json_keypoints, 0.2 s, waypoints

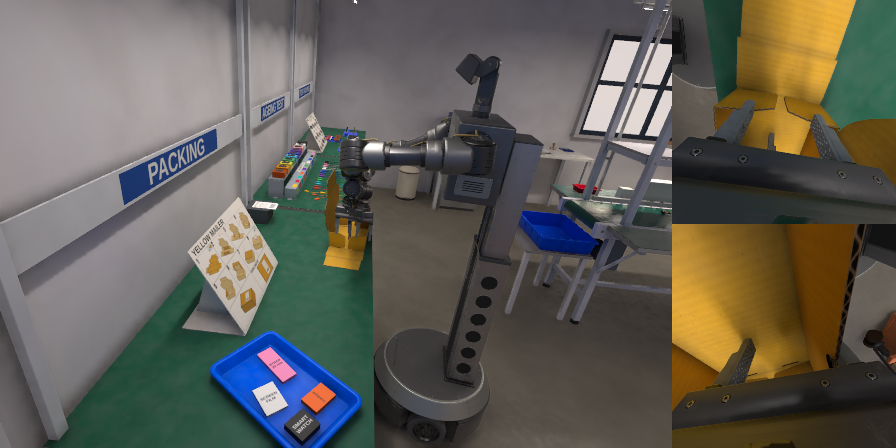R 431 -46 21, -10 35 -93, -100 -3 9, 80. L 476 54 86, 2 0 -100, 100 4 2, 74. Base. Camera 254 1450 774, 17 -89 -42, -97 -23 8
{"right": {"points": [442.8, -87.5, 132.9, 480.7, -44.1, 16.4, 381.0, -47.5, 25.8]}, "left": {"points": [473.5, 54.2, 206.2, 523.0, 55.7, 87.1, 428.7, 51.8, 85.3]}, "base": [0.0, 0.0, 0.000]}

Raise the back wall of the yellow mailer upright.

{"right": {"points": [446.2, -86.8, 118.4, 476.9, -44.8, -0.7, 378.2, -48.3, 14.6]}, "left": {"points": [473.0, 50.8, 188.1, 520.8, 52.7, 68.1, 425.2, 48.9, 68.1]}, "base": [-0.1, 0.0, 0.000]}
